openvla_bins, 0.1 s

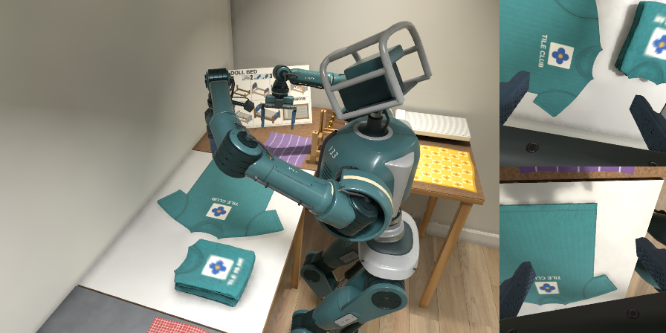R 114 -170 1490, -5 93 36, 99 9 -9, 110. L -81 -67 1113, 3 81 59, -31 57 -76, 110. Base. Camera 1732, -3 -81 -59

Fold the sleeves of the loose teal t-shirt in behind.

122 133 125 133 133 128 255 128 128 128 128 128 128 255 128 128 128
